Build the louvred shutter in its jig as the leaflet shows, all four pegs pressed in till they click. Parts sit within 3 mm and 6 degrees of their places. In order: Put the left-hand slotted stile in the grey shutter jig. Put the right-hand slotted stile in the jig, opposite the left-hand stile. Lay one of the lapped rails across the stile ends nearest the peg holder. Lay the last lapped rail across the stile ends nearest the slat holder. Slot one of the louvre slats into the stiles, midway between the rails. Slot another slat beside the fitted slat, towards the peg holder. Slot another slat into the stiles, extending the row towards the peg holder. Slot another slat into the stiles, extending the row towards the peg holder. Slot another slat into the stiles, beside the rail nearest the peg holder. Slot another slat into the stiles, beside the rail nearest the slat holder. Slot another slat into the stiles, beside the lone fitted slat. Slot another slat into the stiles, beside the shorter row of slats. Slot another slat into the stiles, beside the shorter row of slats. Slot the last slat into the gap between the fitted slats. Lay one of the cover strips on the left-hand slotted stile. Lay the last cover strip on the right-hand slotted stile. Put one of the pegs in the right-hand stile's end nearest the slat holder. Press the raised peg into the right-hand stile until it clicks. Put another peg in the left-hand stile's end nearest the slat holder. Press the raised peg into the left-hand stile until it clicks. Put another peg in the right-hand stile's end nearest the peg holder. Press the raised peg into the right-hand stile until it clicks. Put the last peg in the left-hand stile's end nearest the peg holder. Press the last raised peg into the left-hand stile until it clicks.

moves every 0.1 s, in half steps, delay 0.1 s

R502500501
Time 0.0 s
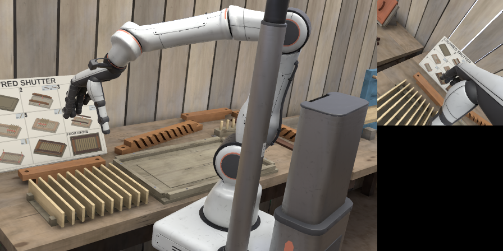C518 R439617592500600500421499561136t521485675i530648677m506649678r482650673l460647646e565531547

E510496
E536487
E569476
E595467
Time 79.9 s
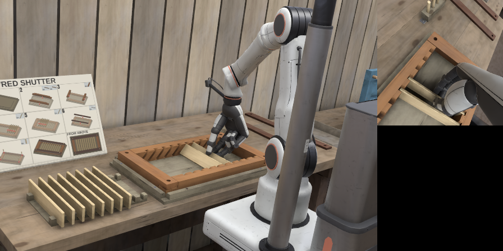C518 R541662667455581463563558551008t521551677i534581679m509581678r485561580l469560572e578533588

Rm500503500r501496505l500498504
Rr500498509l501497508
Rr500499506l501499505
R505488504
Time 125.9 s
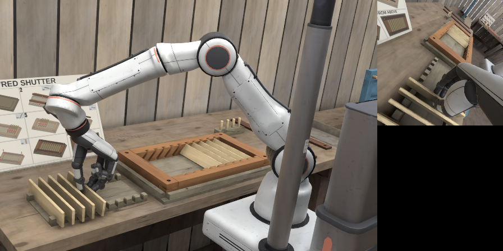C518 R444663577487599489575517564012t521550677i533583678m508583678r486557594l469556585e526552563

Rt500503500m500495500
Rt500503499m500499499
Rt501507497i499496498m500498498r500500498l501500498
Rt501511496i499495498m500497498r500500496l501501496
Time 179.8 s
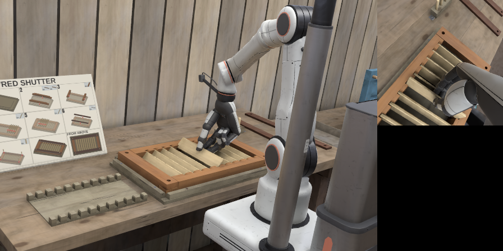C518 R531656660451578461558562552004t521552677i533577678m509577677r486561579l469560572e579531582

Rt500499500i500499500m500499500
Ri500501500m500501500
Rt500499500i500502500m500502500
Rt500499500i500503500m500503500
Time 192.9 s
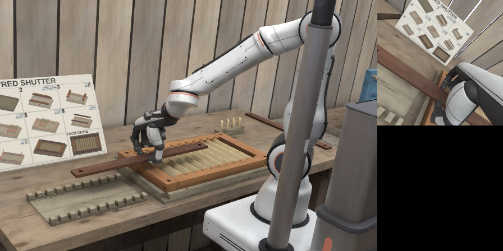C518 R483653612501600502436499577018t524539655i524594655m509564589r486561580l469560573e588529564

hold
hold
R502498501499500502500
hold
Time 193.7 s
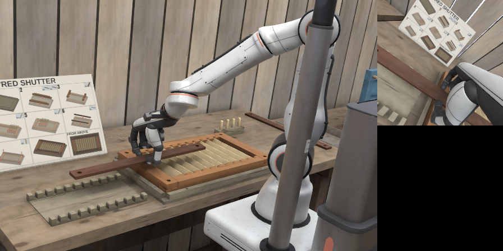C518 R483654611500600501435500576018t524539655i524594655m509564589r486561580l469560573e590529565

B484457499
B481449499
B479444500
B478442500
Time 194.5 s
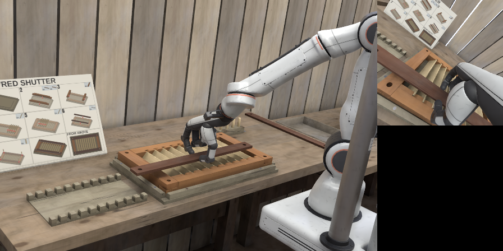C518 R528653627500600500435500576018t524539655i524594655m509564589r486561580l469560573e634529580

B485461499
R500498500 B490472499
B493483500
B497493501
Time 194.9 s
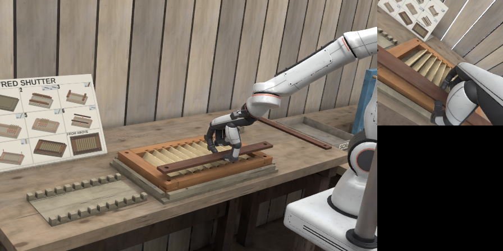C518 R546653634500600500436499576018t524539655i524594655m509564589r486561580l469560573e651529587

hold
hold
hold
hold
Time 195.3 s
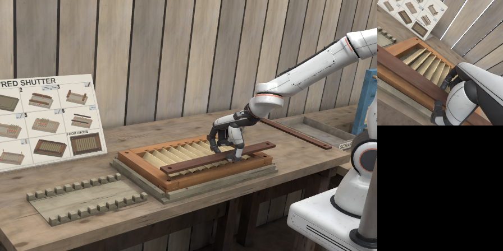C518 R547653634500600500435500576018t524539655i524594655m509564589r486561580l469560573e653529587

R503506500t501523490i504478490
R501514498499500502500
R501518498497498500500
R503516500497498500500
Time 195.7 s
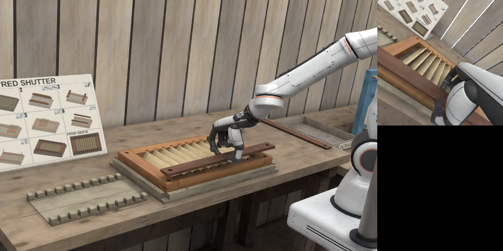C518 R547655634500600500435500576018t523539655i524594656m509564589r486561580l469560573e652529587

R503516500
R503514497499500502500
R501512498
R503510500499500502500
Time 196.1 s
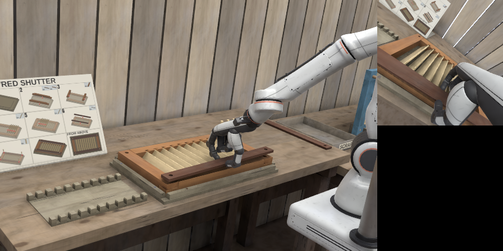C518 R547659634500600498435501576018t523539655i524594656m509564589r486561580l469560573e649529588

R503506500
R502504501
R502504501
R502504501
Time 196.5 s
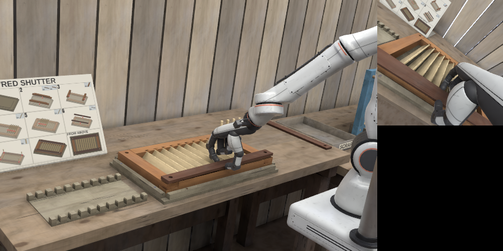C518 R547661633499600498435501576018t523539655i524594656m509564589r486561580l469560573e648529589

R503502500
hold
hold
hold
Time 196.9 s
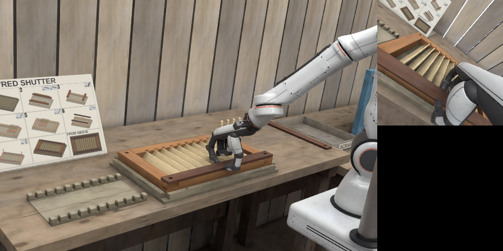C518 R547662633499600498435501576018t523539655i524594656m509564589r486561580l469560573e647529589

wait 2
R500498503
hold
R503500503
hold
R503498500
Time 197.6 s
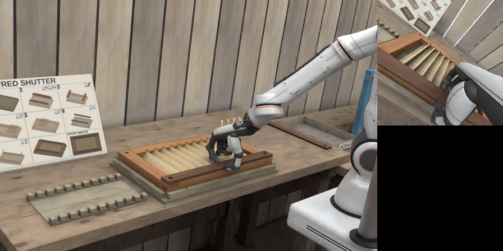C518 R547662634499600498435501576018t523539655i524594656m509564589r486561580l469560573e647529589

hold
R502494501
R502488501
R500484500
R501486498
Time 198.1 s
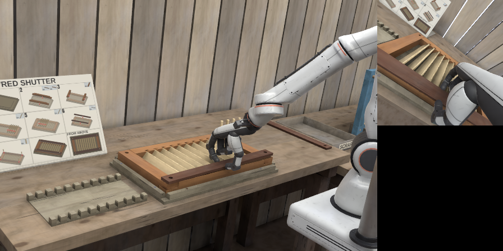C518 R547661634499600498435501576018t523539655i524594656m509564589r486561580l469560573e648529589

hold
hold
hold
hold
R500500500
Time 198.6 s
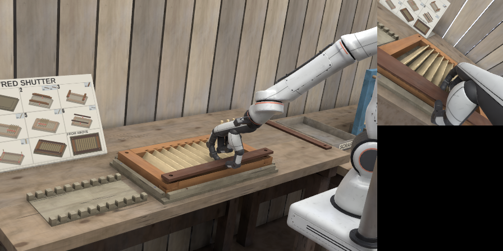C518 R547659634499600498435501576018t523539655i524594656m509564589r486561580l469560573e649529588

R500502500502502501500
R498502499
R501504498499502502500
R501504498499502502500
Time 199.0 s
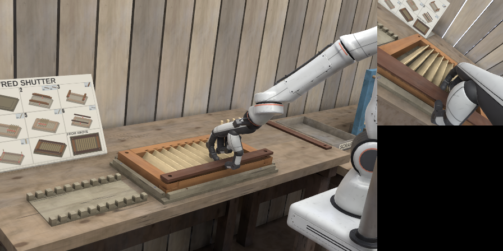C518 R547660633499600498435500576018t523539655i524594656m509564589r486561580l469560573e649529588

R501504498
R500504500
R502504501
R502504501
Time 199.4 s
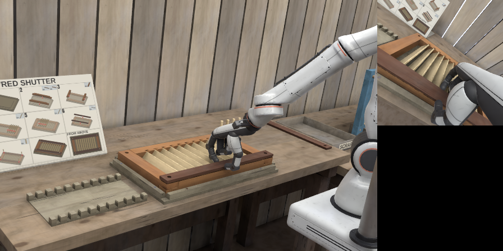C518 R547662633498600498436500577018t523539655i524594656m509564589r486561580l469560573e648529589

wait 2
R503498500
hold
Rt501517493i503483493
Rt500506498i501494498
Rt500499500i500501500
Rt500499500
Rt500498500i500502500
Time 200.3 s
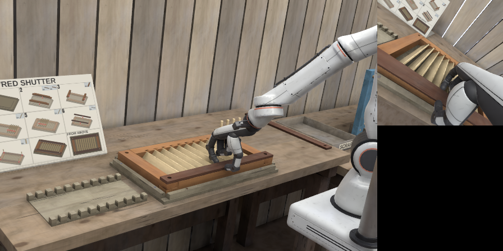C518 R547662633498600498436500577021t523538655i524596656m509564589r486561580l469560573e647529589

Rt500498500i500502500
Rt499494501i499505501m500499503r500499502l500499502
Rt500495501m500499508r500496504l500500504
Rm500497510r500498508l501497507
Rm500499510r500499506l500499504
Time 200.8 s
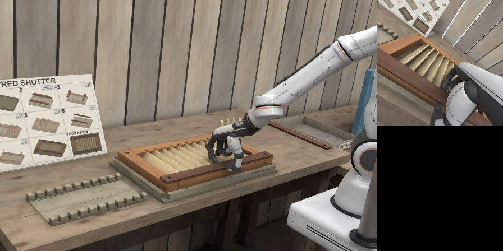C518 R547662633498600498436500577028t522532656i523601657m509562594r486558583l469559576e647529589

Rm500500508r500500504l501497505
Rr500500503l501498504
R502496501m500500503r500500503l501498504
R502484501r500500503l501500503
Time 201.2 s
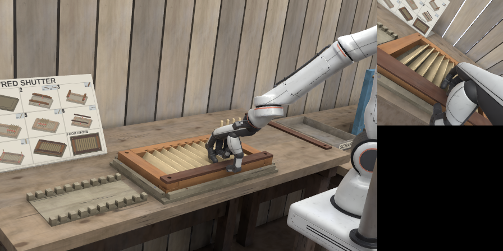C518 R547662633498600498436500577029t523532656i523601657m509562604r486557589l470555582e647529589

R503470503t500499501i500501502m500500501r500500503
R513460519500506500500r500500503
R525458542500512500500t500499501
R537466565498518499500
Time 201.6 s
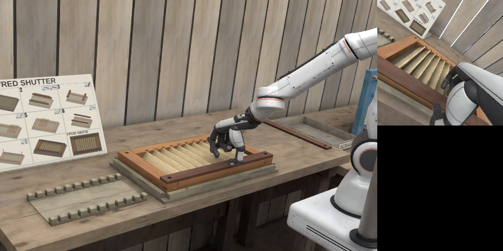C518 R549655636498600498438500579030t523531657i523602659m509562605r486557593l470555584e652529587

R545476583500524497500
R549482591501526498500
R550486589501526498500
R550488589501526498500
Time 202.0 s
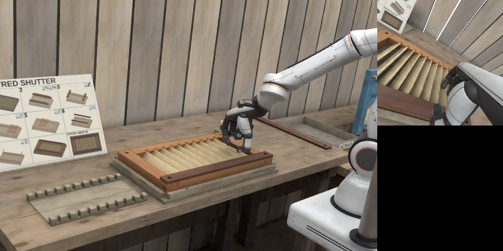C518 R558650654498600497453501588031t523530657i523602659m509562605r486557594l470556584e655529586

R552490593503528497500
R552494593503528497500
R552494593504528498500
R552496593504526498500
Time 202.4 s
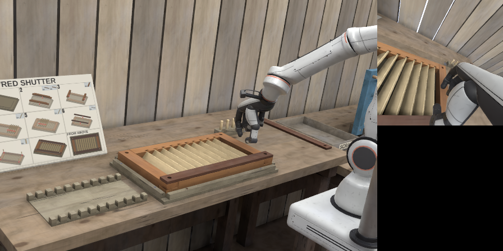C518 R569648675498600497472502596031t523530657i523602659m509562605r486557594l470556584e651529587

R552498591503526497500
R551500592503526497500
R552500593504528498500
R552500593504528498500
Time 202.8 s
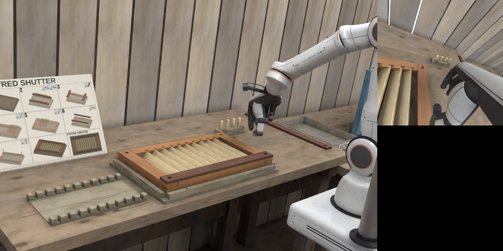C518 R580648695498600497491502600031t523530657i523602659m509562605r486557594l470556584e646529594

R552498593503528497500
R552498593503528497500
R551500592504526498500
R549504594504526498500
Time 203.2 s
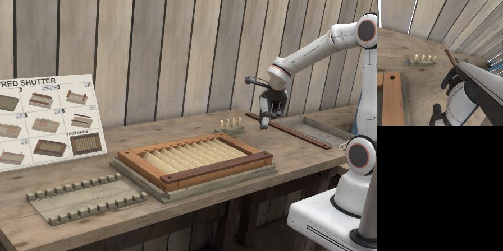C518 R592648715498600498512503599031t523530657i523602659m509562605r486557594l470556584e641531605

R551506595503528497500
R551510592503526497500
R551512592504526498500
R549516588504526498500
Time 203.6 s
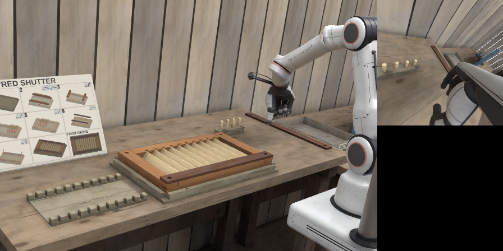C518 R603650736499600498531503595031t523530657i523602659m509562605r486557594l470556584e636536619

R549520588504526498500
R550524589504526498500
R549524588503526497500
R549526588503526497500
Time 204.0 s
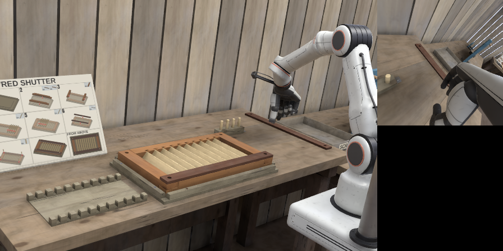C518 R613655755499600498549502587031t523530657i523602659m509562605r486557594l470556584e634544635

R547528587504526498500
R549528588504526498500
R549528588504524498500
R544528584504524498500
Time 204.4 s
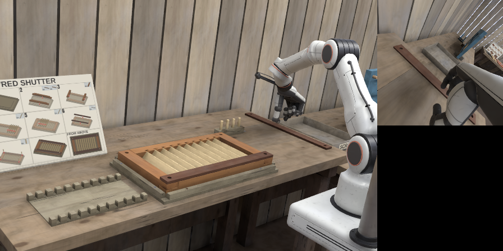C518 R624661775499600498565502576031t523530657i523602659m509562605r486557594l470556584e633558651

R539524572504522498500
R527516552503516497500
R519510534504510498500
R507504516
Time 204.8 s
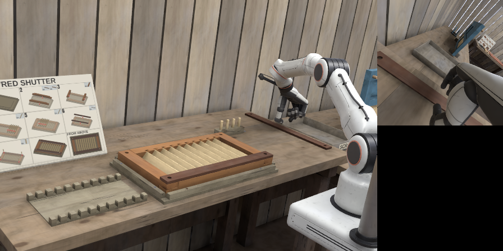C518 R632666789499600499576501566031t523530657i523602659m509562605r486557594l470556584e633577665

hold
hold
R500498497
hold
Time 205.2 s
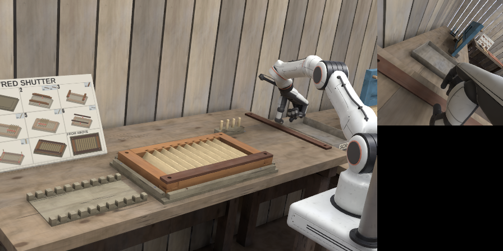C518 R632666790500600500576500565031t523530657i523602659m509562605r486557594l470556584e633580666

hold
hold
R498496496
hold
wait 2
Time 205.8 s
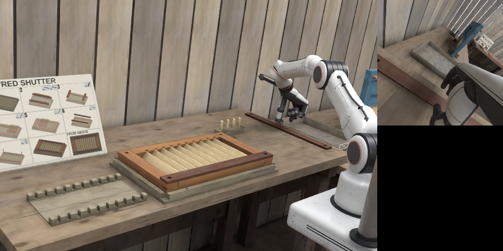C518 R632666790500600500576500565031t523530657i523602659m509562605r486557594l470556584e633579666

R504514495
R506530492
R505534494
R502526494
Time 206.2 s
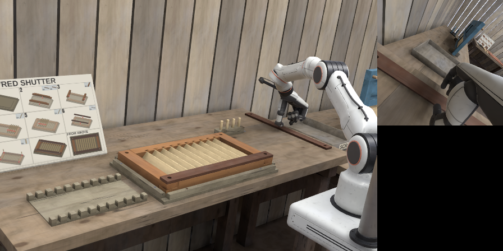C518 R633671790500600500576500565031t523530657i523602659m509562605r486557594l470556584e633580666

R501522496
R500520497498500499500t500503497i500498497
R501514498t501509498i501492498
R501506498t500502499i499500500
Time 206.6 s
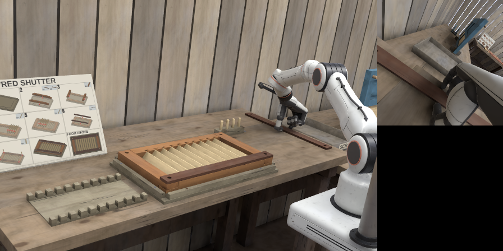C518 R633676789500600499576500565028t523532656i523601657m509562605r486557594l470556584e633582667

Rt501505498i501495498m500500498r500500498l500500499
Rt501513495i502488495m500500496r500500496l500500496
Rt503524491i504478490m500500495r500500496l501500496
R500496497t503523492i504479491m500500495r500500496l501501496
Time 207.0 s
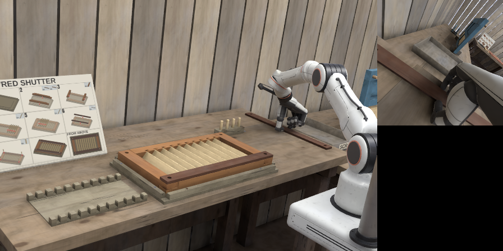C518 R633676789500600499576500565018t524539653i524595655m509562602r486557591l470556582e633582667

R500488497m500500495r500500496l501501496
R500478497i504479491m500500496r500500496
R497462495t502523490m500500496r500501496l500501497
R491448489502498501500m500500496r499501496l500501497
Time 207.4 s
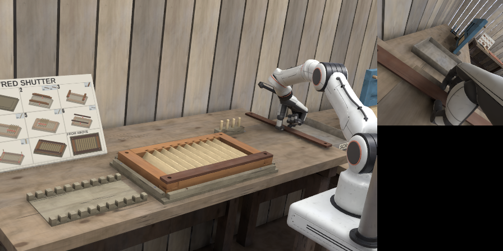C518 R633674789500600499576500565017t525539655i525594655m509562596r486557586l470557577e633581667

R472436474500490500500m500500496r499501496l500501497
R452432457500482500500m500501496r499501496l500501497
R439432446500478500500
R435438440500478500500m500502498r500502498l500501498
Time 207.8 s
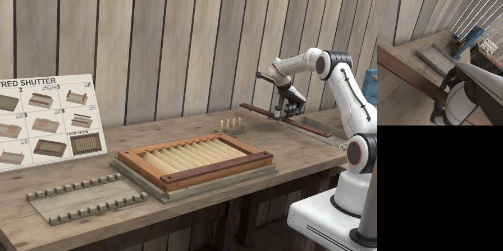C518 R625660783500600500570500572018t525540655i525595655m509563591r486558581l469558573e632570660

R429446435500474500500
R428454434497474500500
R424464431497472500500m500500499r499502499
R423474430499472502500
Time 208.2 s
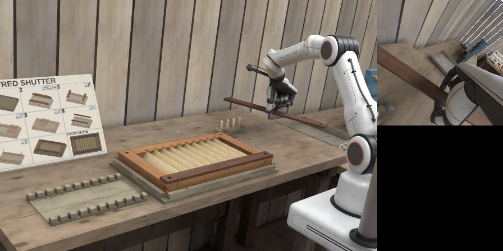C518 R609649769501600500554499584018t525540655i525595655m509564590r486560580l469559572e630555647

R420484427499472502500
R418490426499470502500
R420496427497470500500
R420498427499470502500
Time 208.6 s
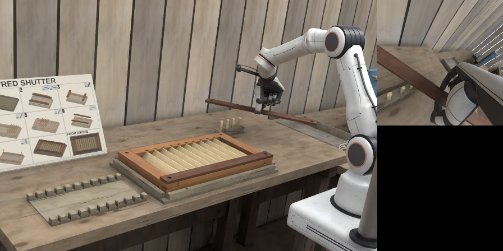C518 R592647753501600501534499594018t525540655i525595655m509564589r485561579l469559572e628546635

R420498427499472502500
R420498427497472503500
R417498428497470503500
R419498429499470502500
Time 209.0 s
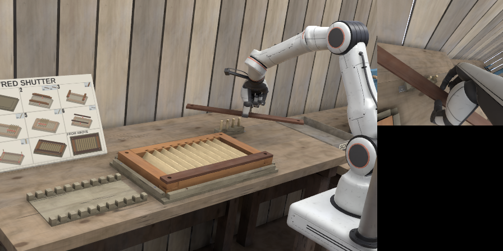C518 R573647737501600501512499599018t525540655i525595655m509564589r485561579l469559572e627541625

R420498430499470502500
R421498429497470500500
R420498427497472500500
R417498428497472503500
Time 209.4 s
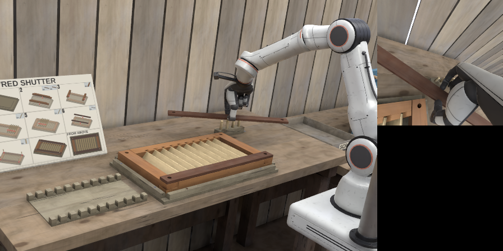C518 R555647721501600501489500599018t525540655i525595655m509564589r485561579l469559572e625539618

R419500429497470503500
R420500430497470503500
R420504430499470502500
R422510432499470502500
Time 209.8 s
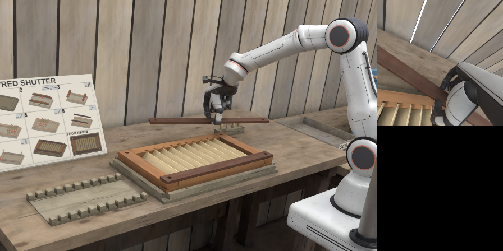C518 R537647705501600500467500595018t525540655i525595655m509564589r485561579l469559572e623538614

R421516429497472503500
R420520430497472503500
R422524432499472502500
R429528438499474502500
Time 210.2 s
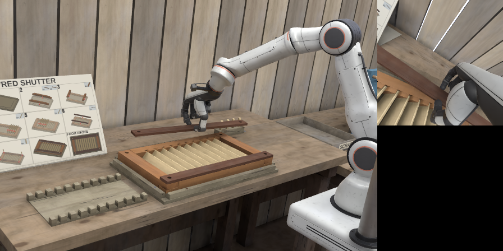C518 R519652690501600500448501585018t525540655i525595655m509564589r485561579l469559572e617539612

R443524450497478503500
R460518467499486504500
R482508485499492504500
R498502496499498502500
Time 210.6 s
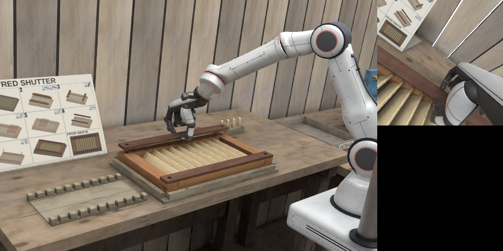C518 R508657680501600500436500577018t525540655i525595655m509564589r485561579l469559572e611542611

hold
hold
hold
hold
hold
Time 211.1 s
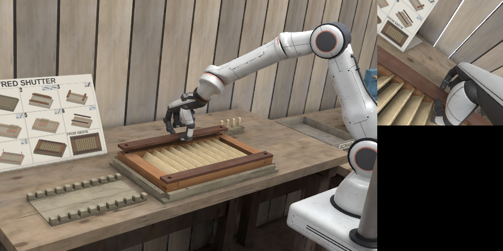C518 R508657680500600500436500577018t525540655i525595655m509564589r485561579l469559572e611542611

R503498503
hold
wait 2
R504504498
R506512500
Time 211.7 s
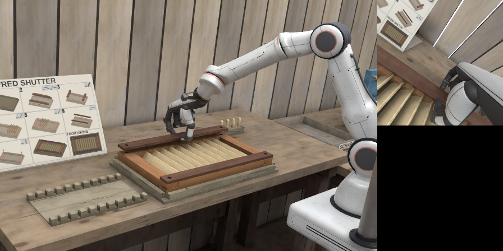C518 R508657680500600500436500577018t525540655i525595655m509564589r485561579l469559572e611542612

R506516500
R506512500497500500500
R504510498
R503508500500500500500
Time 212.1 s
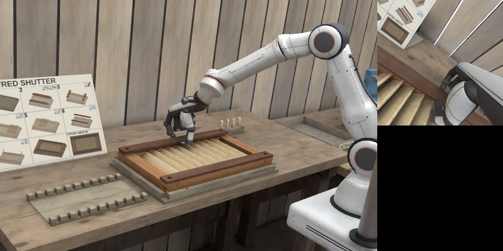C518 R509661680501600498436502577018t525540655i525595655m509564589r485561579l469559572e610543612

hold
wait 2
R503498500t501512495i501489496
Rt500500499i500499500
Rt500499500i500501500
